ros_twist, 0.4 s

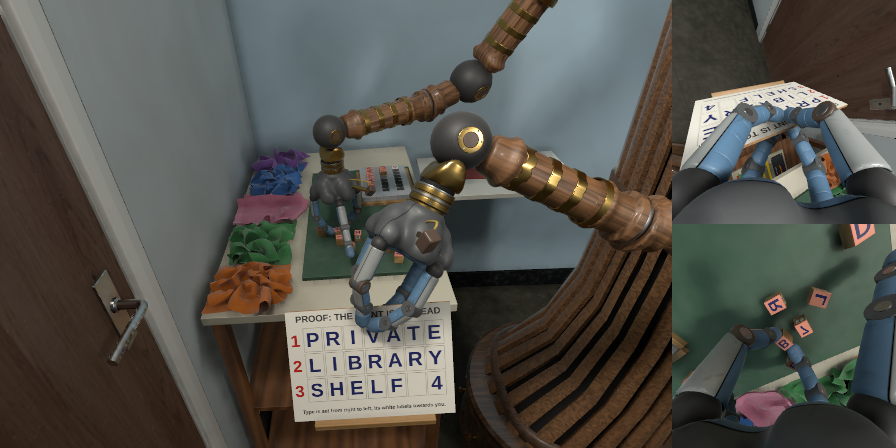R 678 -134 824, 0 0 -100, 96 27 0, 19, tips 0 -18 180, 143 0 160, 0 20 180, -146 0 158. L 588 403 1028, 48 43 -76, 58 49 65, 4, tips 0 12 176, 11 0 175, 0 -12 176, -11 -1 176. Base. Camera 575 835 1484, 9 -83 -55, -100 -6 -8

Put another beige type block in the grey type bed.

right_twist: {linear: {x: 0.002, y: -0.001, z: 0.015}, angular: {x: 0.00, y: 0.00, z: 0.00}}
right_gripper: {position: 0.004}
right_thumb: {thumb_x: 0.000, thumb_y: 0.000, thumb_z: -0.003}
right_index: {index_x: -0.011, index_y: 0.000, index_z: 0.009}
right_middle: {middle_x: 0.000, middle_y: 0.000, middle_z: -0.003}
right_ring: {ring_x: 0.015, ring_y: 0.000, ring_z: 0.012}
left_twist: {linear: {x: 0.000, y: 0.000, z: 0.000}, angular: {x: 0.00, y: 0.00, z: 0.00}}
left_gripper: {position: 0.000}
left_thumb: {thumb_x: 0.000, thumb_y: 0.000, thumb_z: 0.000}
left_index: {index_x: 0.000, index_y: 0.000, index_z: 0.000}
left_middle: {middle_x: 0.000, middle_y: 0.000, middle_z: 0.002}
left_ring: {ring_x: 0.000, ring_y: 0.000, ring_z: 0.000}
cmd_vel: {linear: {x: 0.000, y: 0.000}, angular: {z: 0.000}}
